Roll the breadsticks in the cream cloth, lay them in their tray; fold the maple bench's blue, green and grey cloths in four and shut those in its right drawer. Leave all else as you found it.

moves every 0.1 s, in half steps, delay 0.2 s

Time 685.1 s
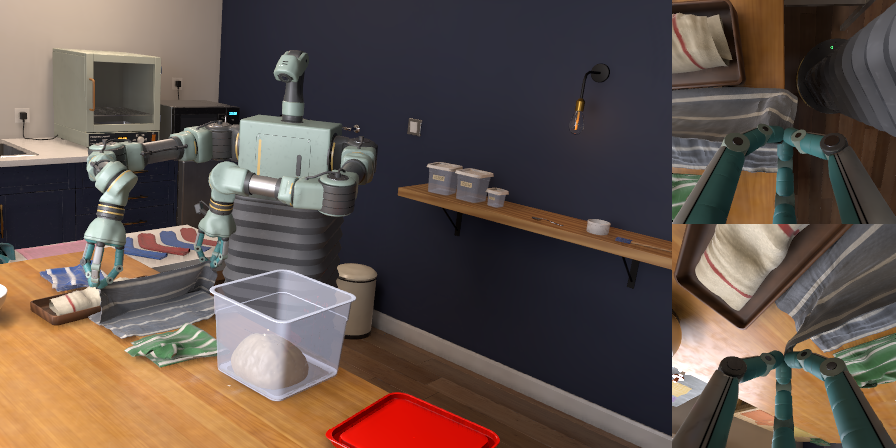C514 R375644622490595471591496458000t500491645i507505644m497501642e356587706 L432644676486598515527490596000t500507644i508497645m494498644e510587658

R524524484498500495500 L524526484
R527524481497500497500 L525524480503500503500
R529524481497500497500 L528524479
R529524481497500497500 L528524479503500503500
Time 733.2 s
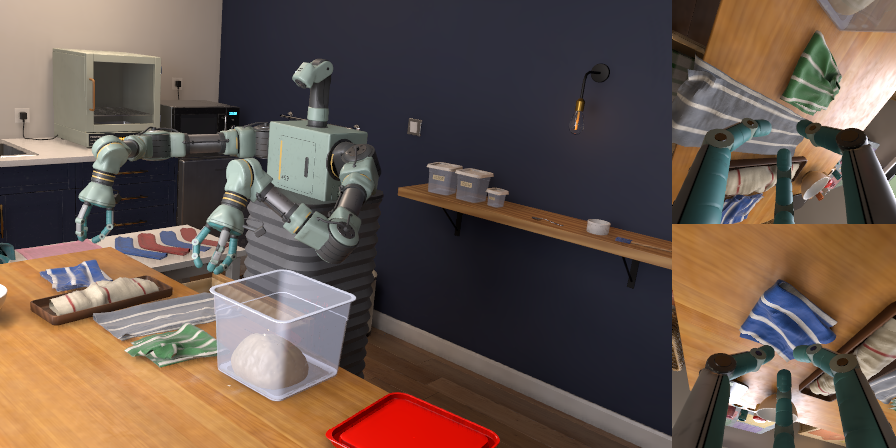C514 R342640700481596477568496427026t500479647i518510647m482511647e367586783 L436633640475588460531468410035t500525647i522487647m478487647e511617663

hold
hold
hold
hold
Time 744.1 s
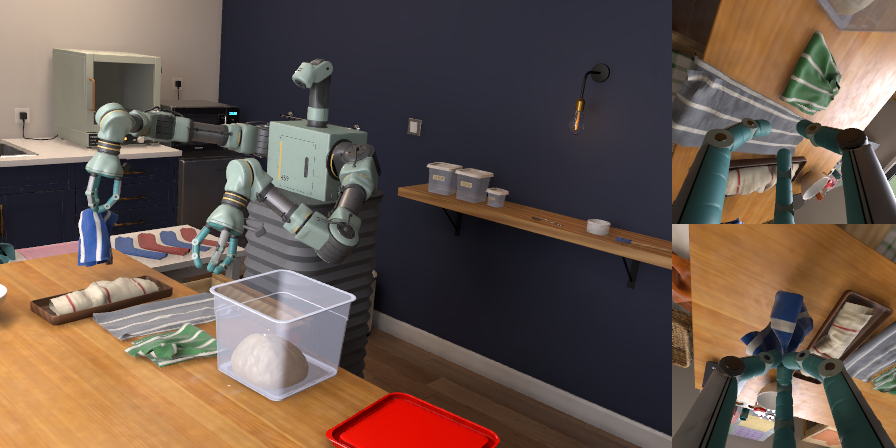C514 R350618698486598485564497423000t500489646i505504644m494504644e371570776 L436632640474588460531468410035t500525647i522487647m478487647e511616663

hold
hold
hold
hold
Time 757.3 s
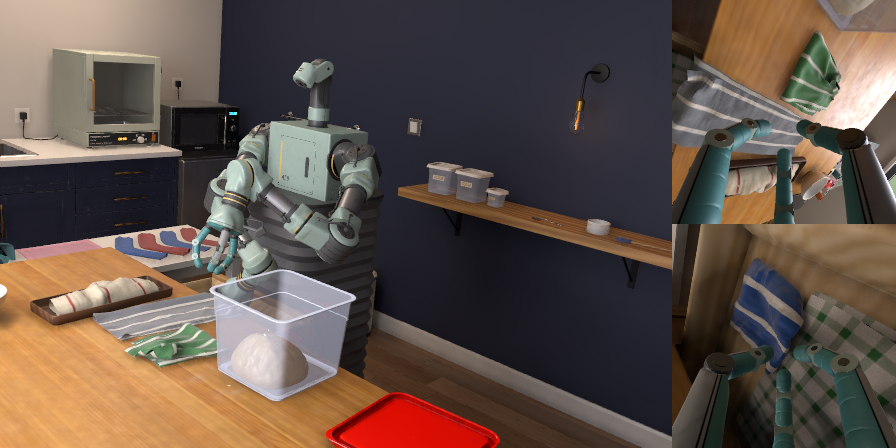C514 R434691709453580538555560443026t500478647i519511646m482510646e425611739 L436633640474588460531468410035t500525647i522487647m478487647e511617663

R491436512484500485500 L508530473496498494500
R490430513483498484500 L512534470496498494500
R488430515482498486500 L510532470496498494500
R487430516482500486500 L510530470
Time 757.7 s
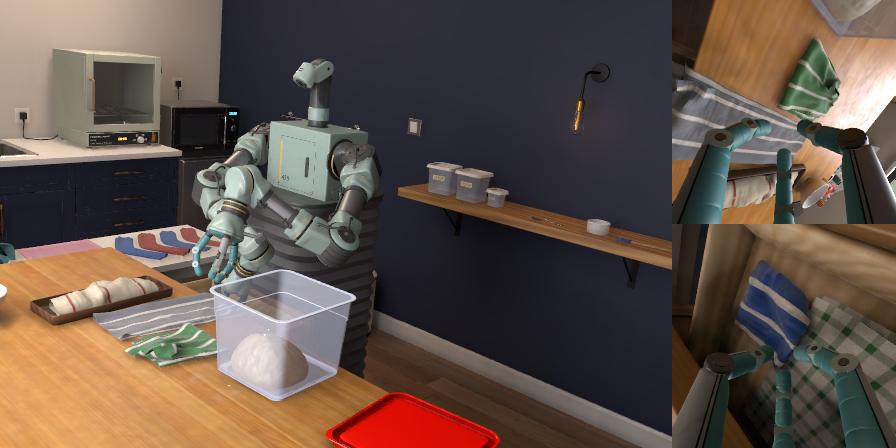C514 R433683710459585532559552438026t500478647i519511646m482510646e413604741 L438638635477588458531466411036t500526647i522487647m478487647e512620664

R479434520482500486500 L508524473497498497500
R471436525484500487500 L508522473
R456438534484498487500 L506520474499498497500
R442436544482498486500 L506520474499498497500
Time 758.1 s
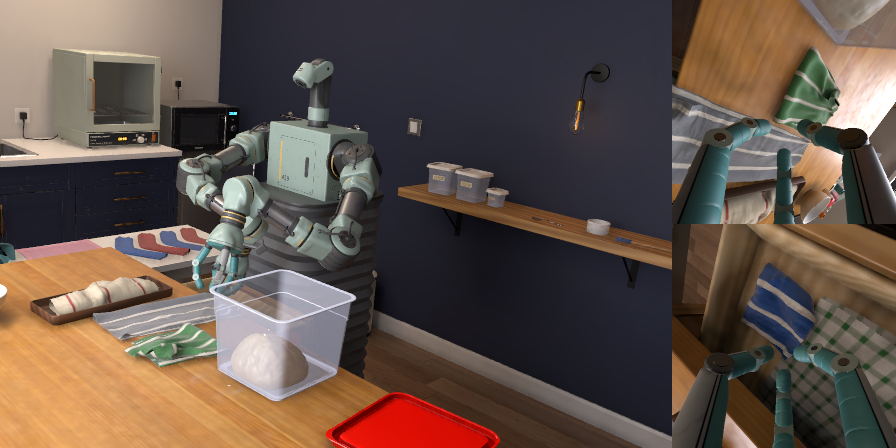C514 R431673712465591522563540434026t500478647i519511646m482510646e400598747 L439643630480588457531464412036t500526647i522487647m478487647e513623666

R425436552482498486500 L504518474499498497500
R412436560480498486500 L503518475499498497500
R403436565480498486500 L503518475499498497500
R395438568479498487500 L503516475499498497500
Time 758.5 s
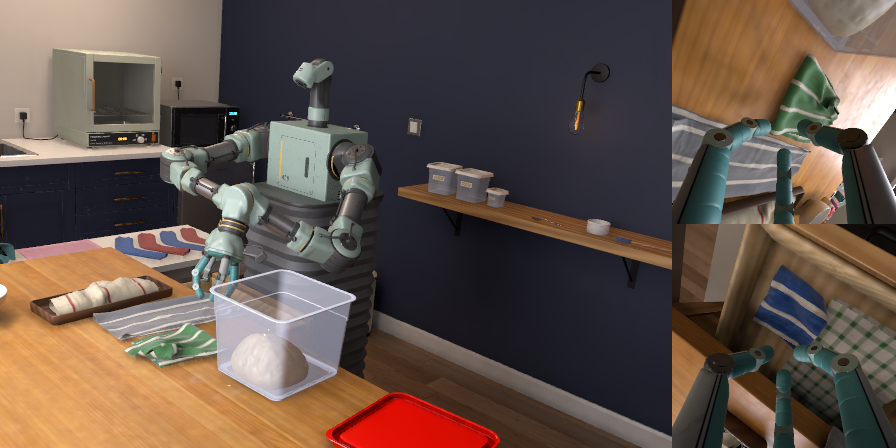C514 R421663718472595513567528431026t500478647i519511646m482510646e384593759 L440647625482588456531463412036t500526647i522487647m478487647e513624666

R393438569481498488500 L503516475500498496500
R393442569481500488500 L503514475
R395444568483500489500 L503514477499498497500
R399448565482500491500 L502512479499498497500
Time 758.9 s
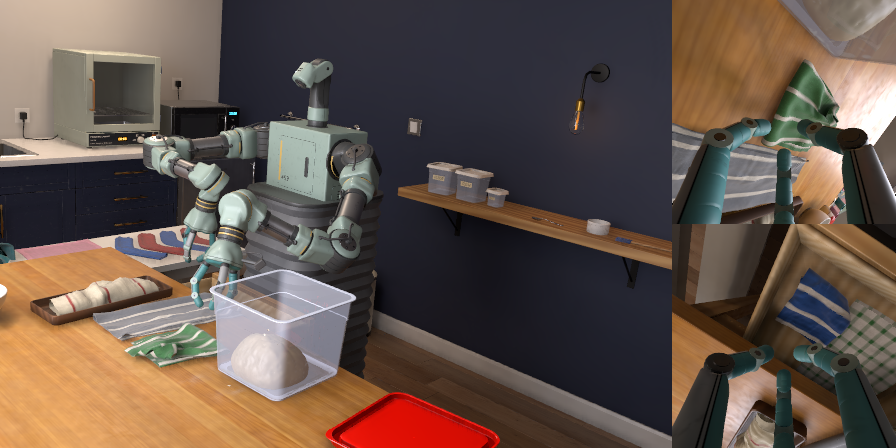C514 R404654728480598502569515430026t500478647i519511646m482510646e368588782 L441650620484588456532462413036t500526647i522487647m478487647e513624666

R407454560484498492500 L503510482
R418460554486498492500 L502508484
R433466544490498494500 L503506488
R448472533491500494500 L502504490
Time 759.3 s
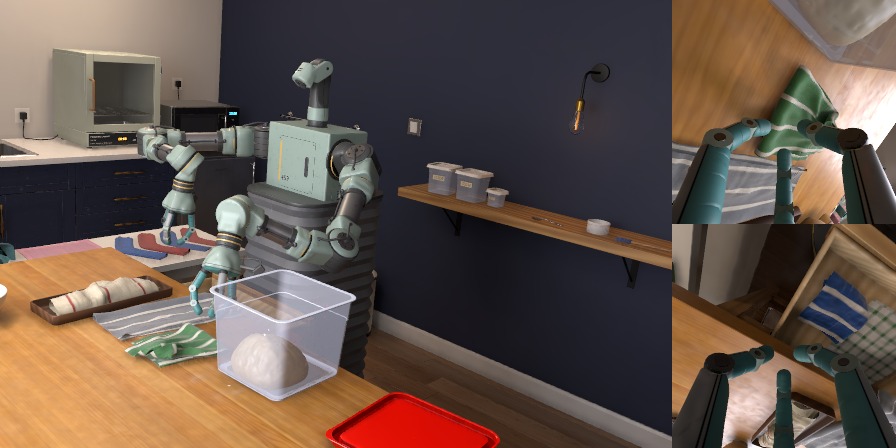C514 R388646737486599492570504429026t500478647i519511646m482510646e360585805 L441653617485589456532462413036t500526647i522487647m478487647e512624666

R468480522494500498500 L502502494
hold
hold
hold
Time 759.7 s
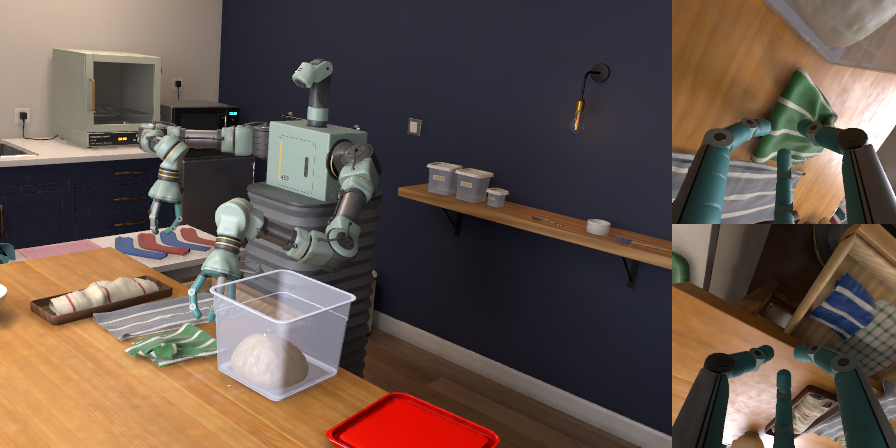C514 R380642742489599487571499429026t500478647i519511646m482510646e359584814 L441654615486588456532462413036t500526647i522487647m478487647e512624666

hold
hold
hold
R504498501
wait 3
L501506498
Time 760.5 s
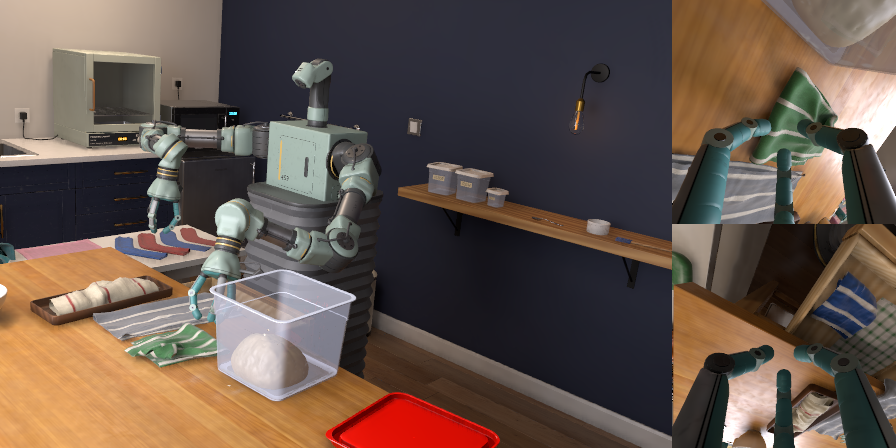C514 R380642742489599487571499429026t500478647i519511646m482510646e359584814 L441654615486588456532462413036t500526647i522487647m478487647e512624666

L500516496
L498528493501500498500
L499534491
L499534491
L500530494
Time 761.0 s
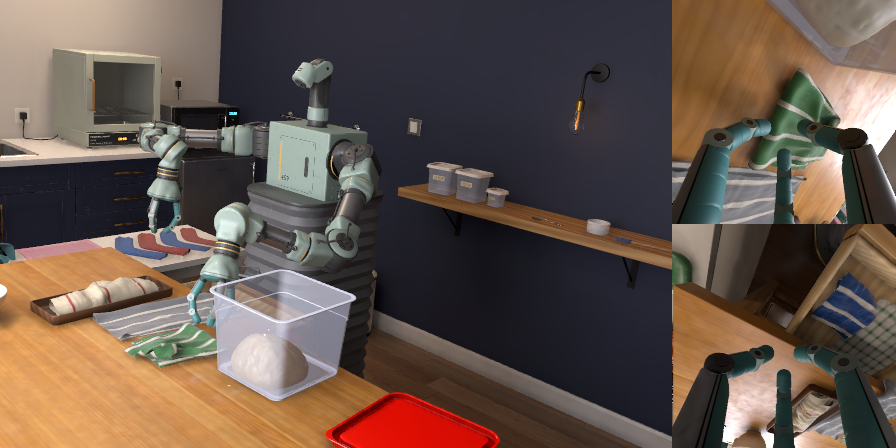C514 R380642742489599487571499429026t500478647i519511646m482510646e359584814 L441658614486589456532462413036t500526647i522487647m478487647e511625667

L499520497
hold
hold
hold
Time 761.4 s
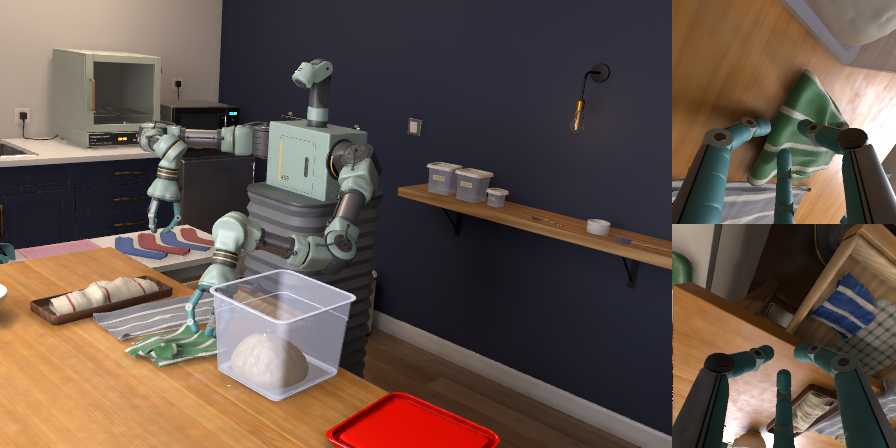C514 R380642742489599487571499429026t500478647i519511646m482510646e359584814 L440662612486589456532462413036t500526647i522487647m478487647e511626668

hold
Lt500497499i497502499m503502499
L502498501t500493498i492504497m507504497
L500498500t500498499i498501499m502501499
Lt500495498i494503498m506503498
L500498500t500502501i502499502m498498502
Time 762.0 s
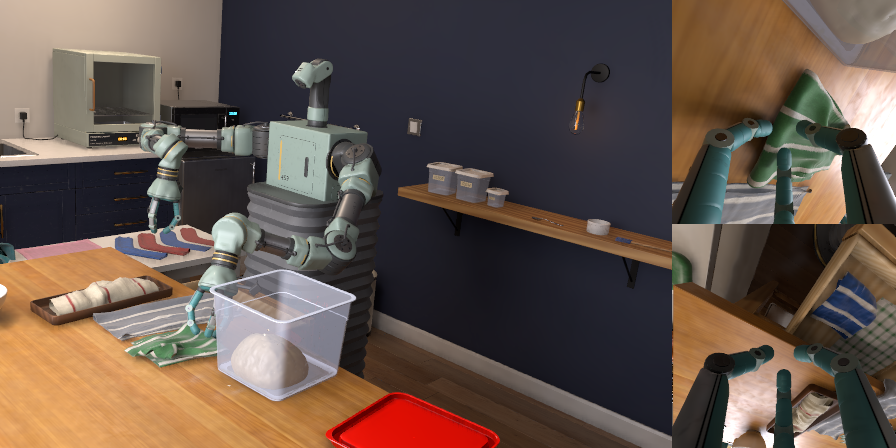C514 R380642742489599487571499429026t500478647i519511646m482510646e359584814 L440662612486589456531462413026t500522646i518490645m482490645e511626668

L500500500t500498500i497502500m502501500
Lt500500502i500500502m499500502
L500500500t500500501i499501500m501501500
Lt500495498i494504497m507504497
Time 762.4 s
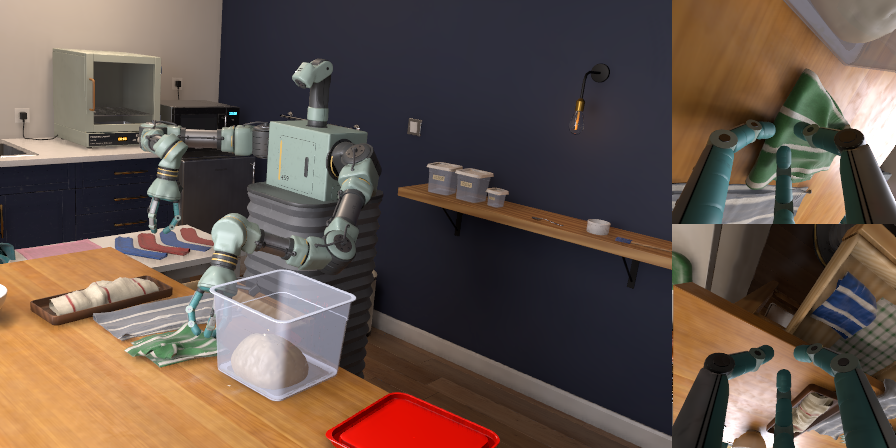C514 R380642742489599487571499429026t500478647i519511646m482510646e359584814 L440663612486589456531462413024t500521646i517490646m483490645e510626668

L500500500t500495500i497502500m503502500
Lm502501501
Lt500498501i499500502m501500502
L500498500i499500500m500500501
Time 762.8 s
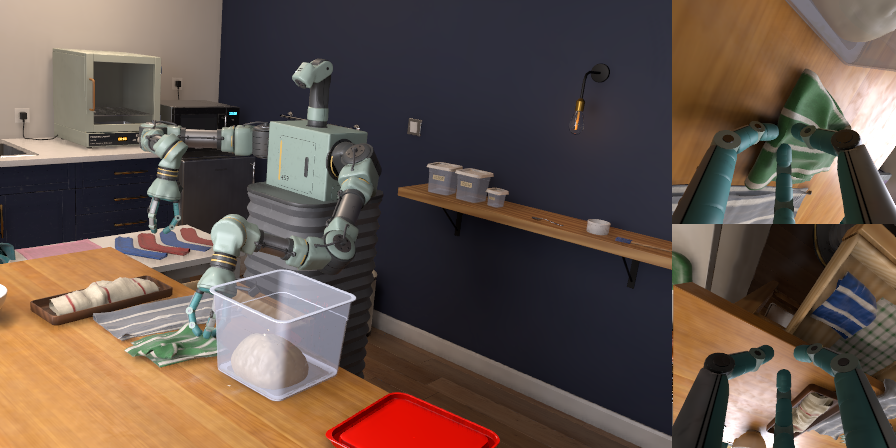C514 R380642742489599487571499429026t500478647i519511646m482510646e359584814 L440663612486589456532462413016t500517646i514493645m486492645e510626668

Lt500494497i492504496m507504496
L500500500t500489495i486508492m513508492
Lt500488494i485508491m515509491
Lt500492496i489506494m510506494
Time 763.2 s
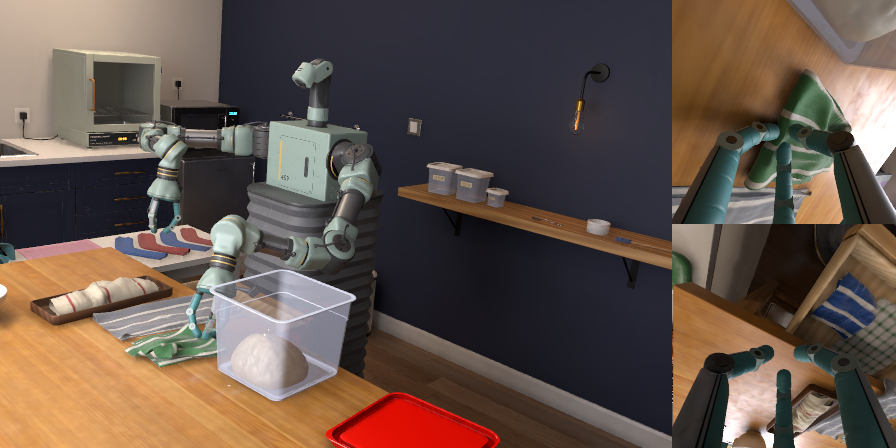C514 R380642742489599487571499429026t500478647i519511646m482510646e359584814 L440663611486589456532462413008t500512645i510494645m489494645e510626668

L501498503t500492496
hold
Lm510504495
hold
Li489507493
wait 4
L500488500
L500480500502500501500
L498470499504500500500
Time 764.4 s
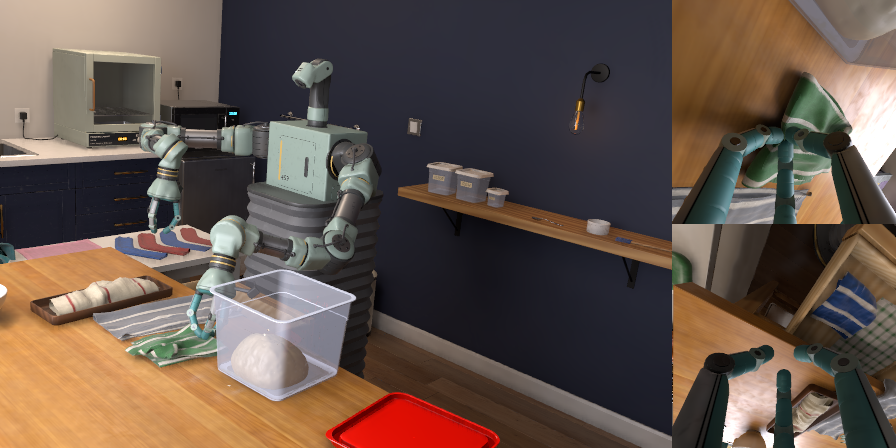C514 R380642742489599487571499429026t500478647i519511646m482510646e359584814 L439664611486589456532462413002t500510644i508495644m492498643e510626668

L499462497506500500500
L497458497507500498500e472478495
L496456494507500498500
L491454494507500498500
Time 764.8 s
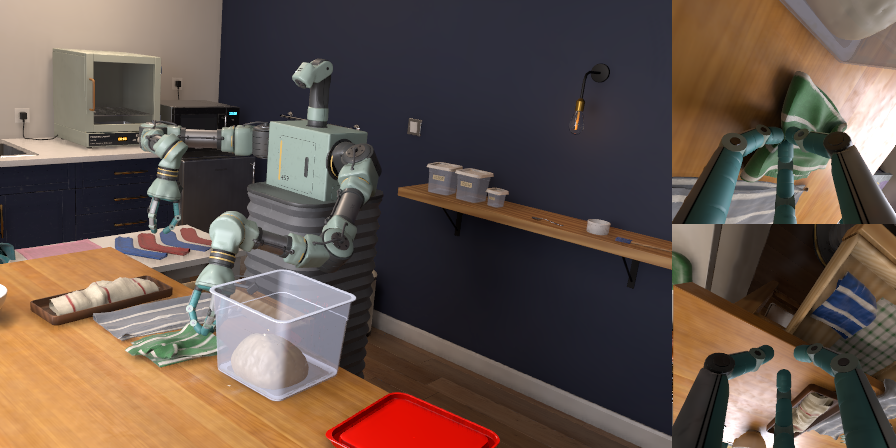C514 R380642742489599487571499429026t500478647i519511646m482510646e359584814 L439659611486590458532464412002t500510644i508495644m492498643e508623667

L488452491509500499500
L485452490510500497500
L482450486510500497500
L480448486510500497500
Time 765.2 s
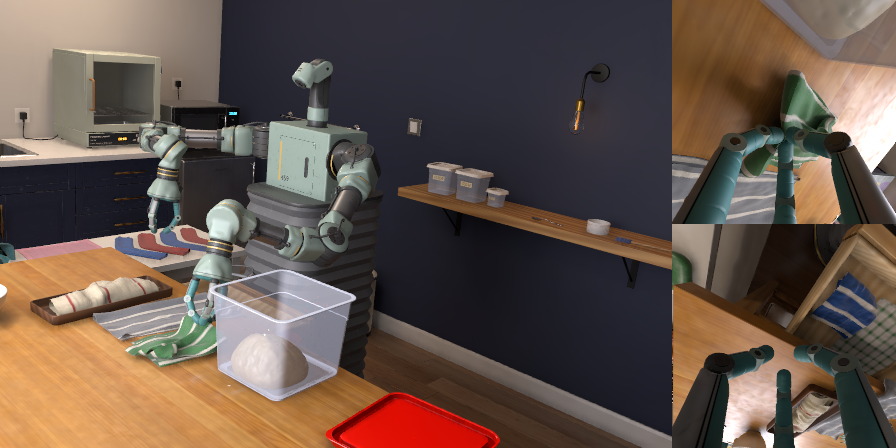C514 R380642742489599487571499429026t500478647i519511646m482510646e359584814 L437653609487592462531468411002t500510644i508495644m492498643e503618666

L478446485512500498500
L477442482512500498500
L476440480512500498500
L474436479511500500500
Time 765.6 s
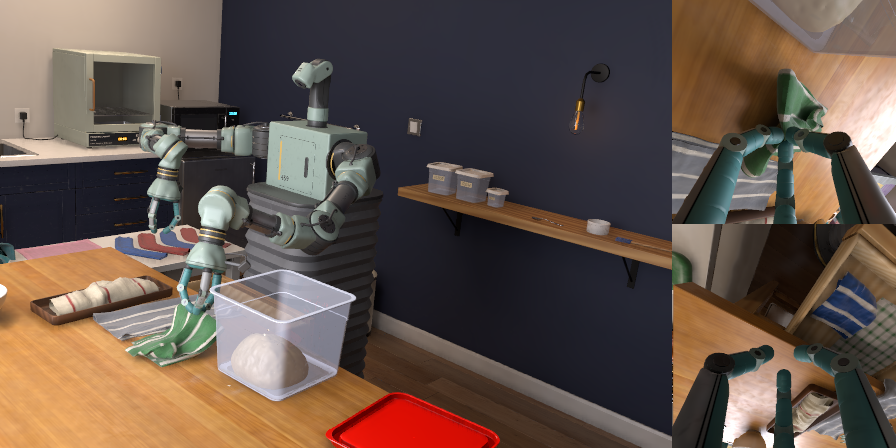C514 R380642742489599487571499429026t500478647i519511646m482510646e359584814 L434645606488594468531473409002t500510644i508495644m492498643e495609665

L473434481509500499500
L476432484509500499500
L482432491507500498500
L492430499507500498500
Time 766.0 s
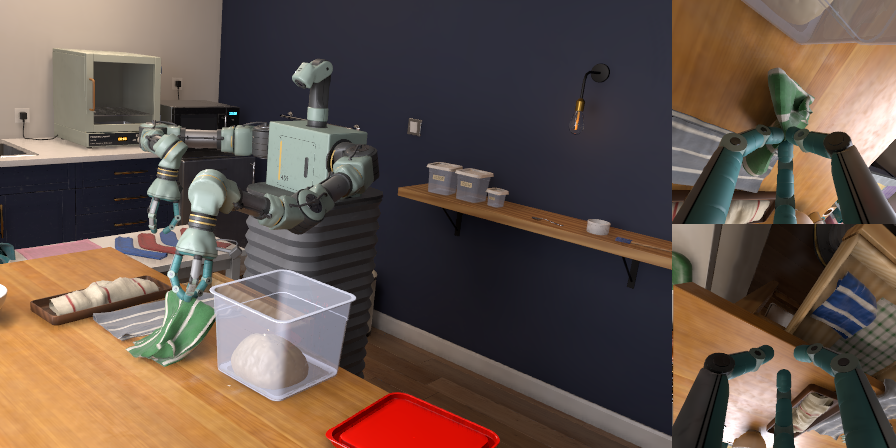C514 R380642742489599487571499429026t500478647i519511646m482510646e359584814 L429636602489596474531478407002t500510644i508495644m492498643e484593666

L500432504
L507450509
L509472510
hold
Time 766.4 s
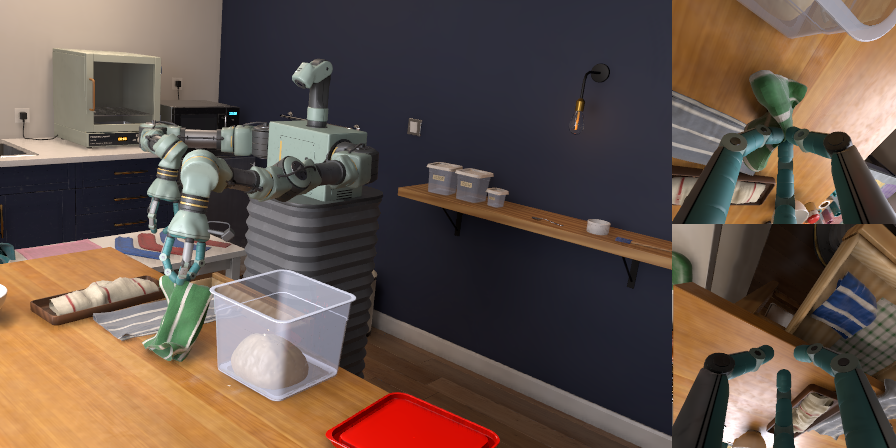C514 R380642742489599487571499429026t500478647i519511646m482510646e359584814 L426625601489597478530482406002t500510644i508495644m492498643e476575670

hold
L508498507
hold
hold
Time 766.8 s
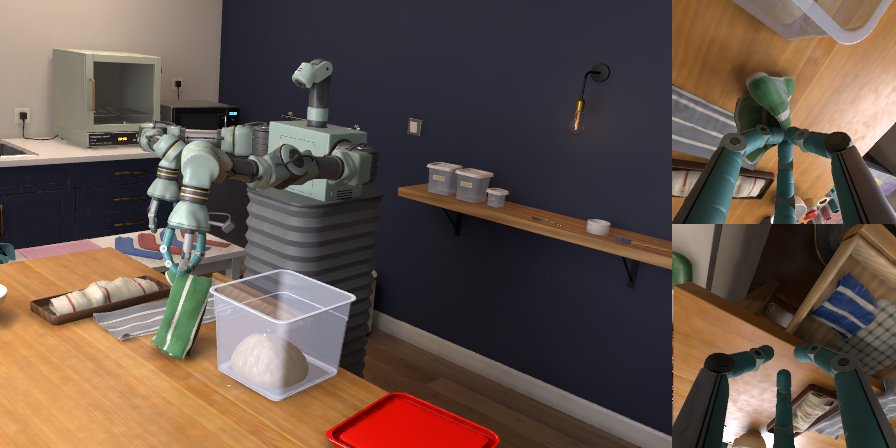C514 R380642742489599487571499429026t500478647i519511646m482510646e359584814 L427623601490597478530482406002t500510644i508495644m492498643e475574671

hold
hold
hold
hold
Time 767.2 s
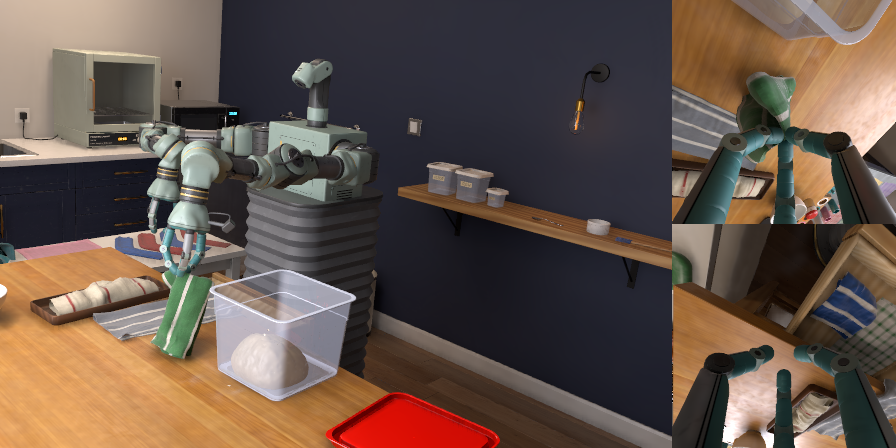C514 R380642742489599487571499429026t500478647i519511646m482510646e359584814 L427623601490597478530482407002t500510644i508495644m492498643e475574671

hold
hold
hold
hold
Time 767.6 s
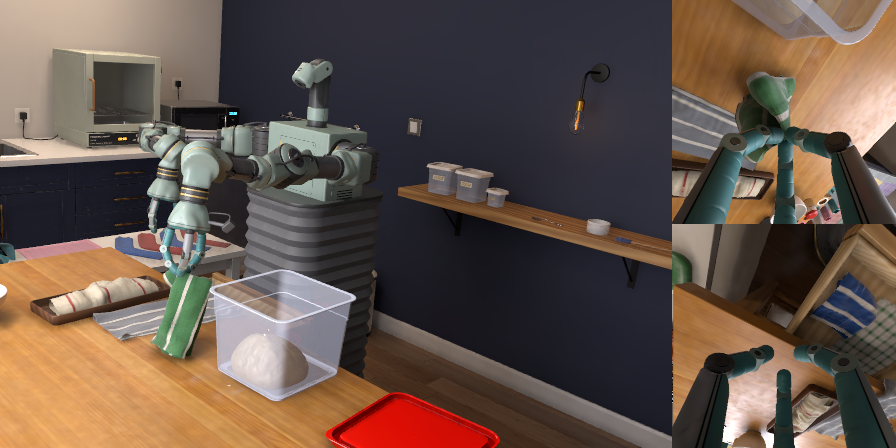C514 R380642742489599487571499429026t500478647i519511646m482510646e359584814 L427623601490597478530482407002t500510644i508495644m492498643e475574671

L510494517502502501500e521538485
L518490524502504501500
L524488531501506498500
L536482540501508498500
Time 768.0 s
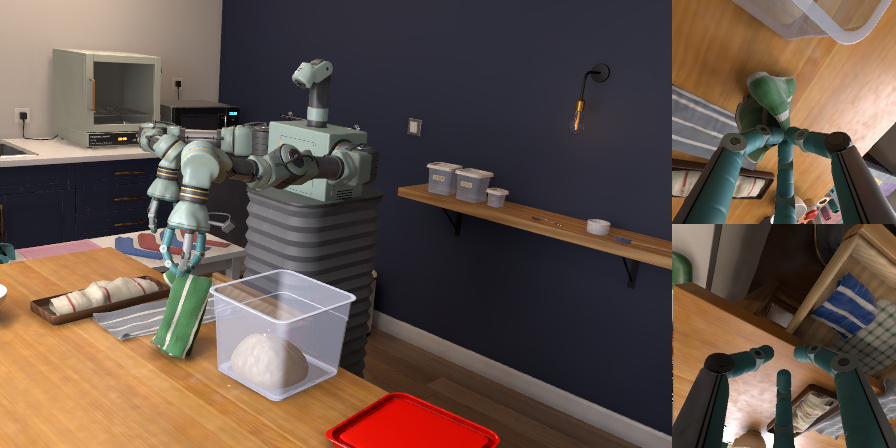C514 R380642742489599487571499429026t500478647i519511646m482510646e359584814 L426623602489597478530482406002t500510644i508495644m492498643e478578669

L541474553501510498500
L548470562501514496500e550566481
L553470568501516496500e562546475
L551476566502520494500t500492496e572520470
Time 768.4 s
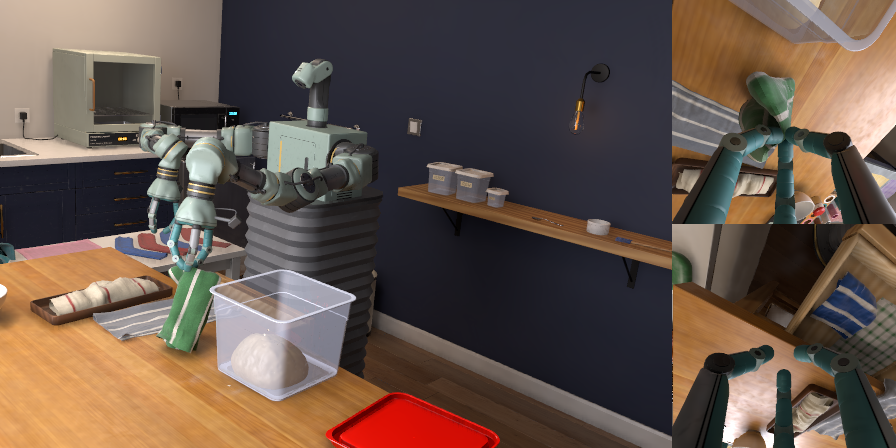C514 R380642742489599487571499429026t500478647i519511646m482510646e359584814 L431620608489597479526482405002t500510644i508495644m492498643e487592665

L548482562502522494500e579502469
L545488559503526493500e574488471
L544492558503528493500e572482475
L542494557503532493500t500491496e565480478
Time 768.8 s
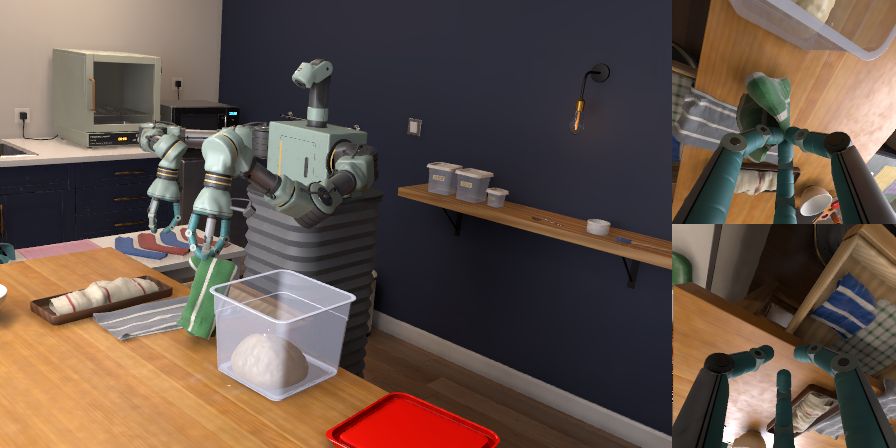C514 R380642742489599487571499429026t500478647i519511646m482510646e359584814 L438617617490597480515482403002t500510644i507495644m492498643e500594659

L540494557503534493500e557476482
L541494555504538491500m511504494e555474485
L540494552504538491500e552474488
L541494549503540493500i488508493e549474489
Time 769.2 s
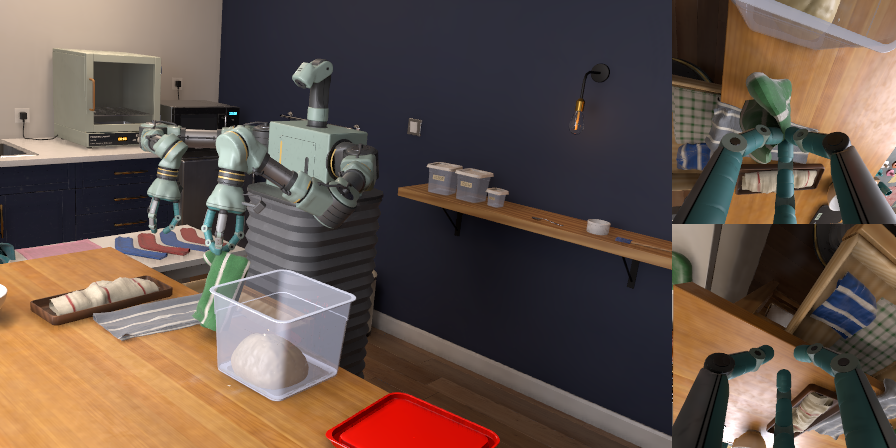C514 R380642742489599487571499429026t500478647i519511646m482510646e359584814 L445617626490598482497482402002t500509645i507495644m492498643e511591656

L541496549503540493500e544478492
L544496547501542492500e548478493
L544496547501540492500t500491495
L545496548500540494500
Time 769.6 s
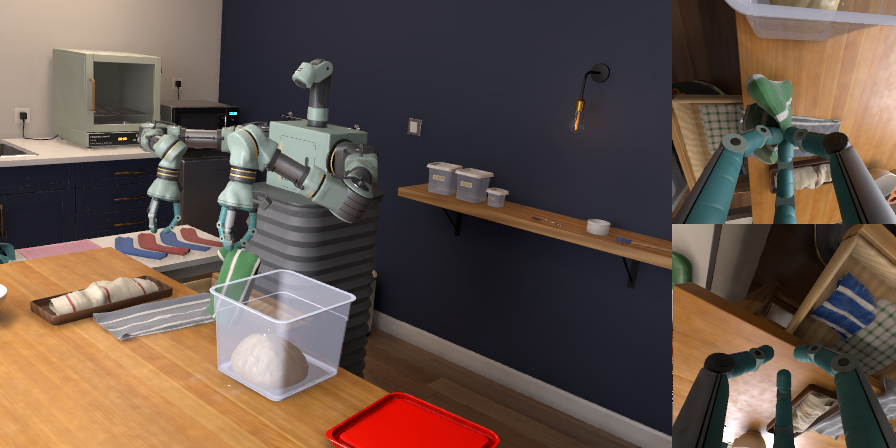C514 R380642742489599487571499429026t500478647i519511646m482510646e359584814 L451616634491599486475484405002t500509645i507494644m492498643e520586655

L547498549502542494500
L552500549502544494500e546492499
L556502548502546494500e549492500
L559504547502546494500
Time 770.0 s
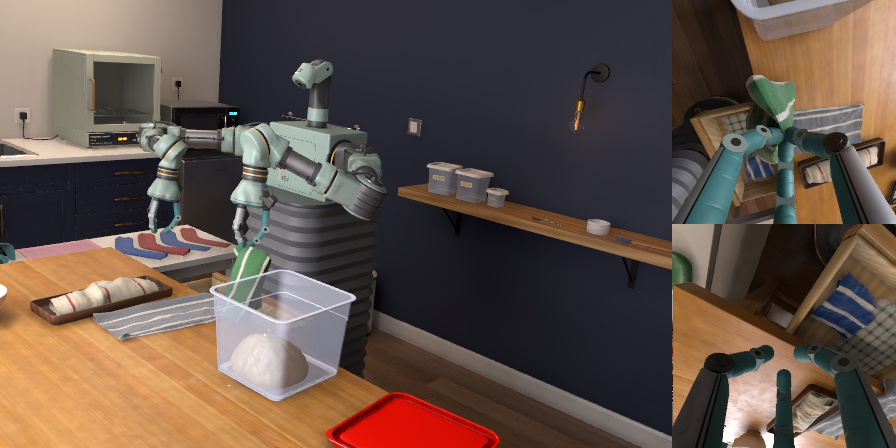C514 R380642742489599487571499429026t500478647i519511646m482510646e359584814 L458616642492599488453485413002t500509645i507494644m492498643e529585654

L561506548502548494500
L559510547500548494500
L559510547500548494500e547504506
L556512544500544494500e549502507
